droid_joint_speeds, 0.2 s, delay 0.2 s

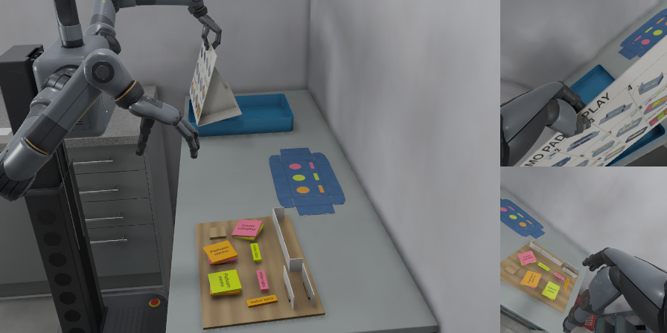R joints -28 63 68 130 88 -97 11, 342 -501 423, 0 0 -100, 100 0 0, 96, tips 17 -13 122, 29 106 123, 6 107 125, -18 107 121. L joints 46 118 -55 90 120 -62 -12, 446 621 350, -23 0 -97, -97 0 23, 0, tips 17 -41 123, 24 -55 124, 6 -54 125, -13 -54 120. Torso joints 767. Base. Camera 453 -1511 909, 6 88 -47, 100 -9 -3

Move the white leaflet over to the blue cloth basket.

[0.00, -0.01, -0.01, 0.01, -0.01, 0.01, -0.01, 0.00, 0.000, 0.000, 0.000, 0.000, 0.000, 0.000, 0.000, 0.000, 0.000, 0.000, 0.000, 0.000, 0.70, -0.75, -0.36, -0.66, -0.54, -0.64, 0.06, 1.00, 0.000, 0.000, 0.000, 0.000, 0.000, 0.000, 0.000, 0.000, 0.000, 0.000, 0.000, 0.000, 0.005, 0.000, 0.000, 0.00]
